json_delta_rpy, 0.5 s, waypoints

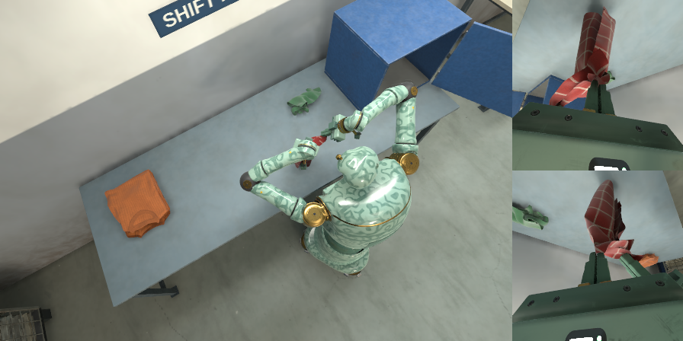R 398 -16 350, 45 41 -79, -78 61 -13, 2. L 402 82 324, 45 -32 -83, 75 64 16, 2. Base. Camera -107 479 1547, 39 -9 -92, -47 -87 -11

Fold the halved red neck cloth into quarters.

{"right": {"position": {"x": 42.1, "y": 0.5, "z": 2.6}, "grip": 0.00}, "left": {"position": {"x": 42.2, "y": 2.0, "z": 5.5}, "rotation": {"roll": 0.1, "pitch": 0.0, "yaw": 0.0}, "grip": 0.00}, "base": {"forward": 0.0, "left": 0.1, "turn_left": 0.0}}
